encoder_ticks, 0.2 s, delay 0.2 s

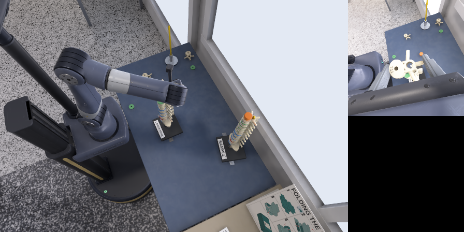R joints 32 16 85 36 102 -122, 396 -62 449, 0 67 -74, 100 0 -1, 74. Torso joints 535. Base. Camera 253 -581 1287, 14 40 -91, 92 -39 -3
2417,2234,3012,2454,3213,664,74,535,0,0,2048

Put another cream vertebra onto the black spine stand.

2416,2270,3081,2444,3126,603,65,535,0,0,2048
